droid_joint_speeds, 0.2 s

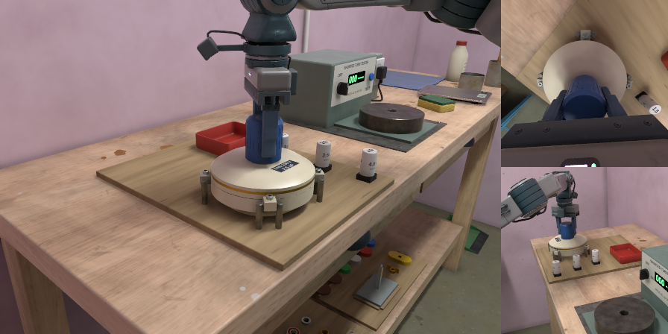R joints 25 62 80 79 -60 86 -165, 632 142 113, 0 1 -100, 58 -81 -1, 57. Torso joints 496. Camera 393 718 334, 38 -84 -39, -91 -42 2

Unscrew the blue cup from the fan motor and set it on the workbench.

[0.00, 0.00, -0.01, 0.00, 0.00, -0.01, -0.01, 0.36, 0.000]
